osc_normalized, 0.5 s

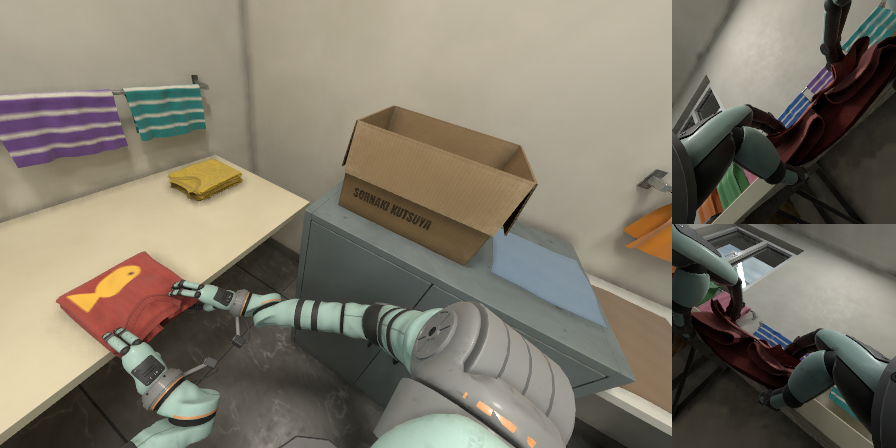R 575 -98 737, 71 58 -40, 31 25 92, 49, tips 13 9 105, 18 70 106, 3 70 105. L 549 18 736, 88 24 -40, -39 -10 -92, 48, tips 13 -8 105, 18 -69 105, 4 -69 105. Base. Head -49 31. Camera 177 -68 1282, 42 -64 -64, -73 -66 18

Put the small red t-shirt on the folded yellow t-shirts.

[0.005, -0.001, 0.026, -0.142, 0.165, -0.001, 0.67, 0.007, 0.123, -0.026, 0.000, -0.087, -0.014, 0.000, -0.051, -0.013, 0.006, 0.008, 0.030, -0.063, 0.197, 0.006, 0.69, 0.007, -0.120, -0.026, 0.000, 0.085, -0.013, 0.000, 0.047, -0.007, 0.000, 0.000, 0.000, 0.000, 0.000]
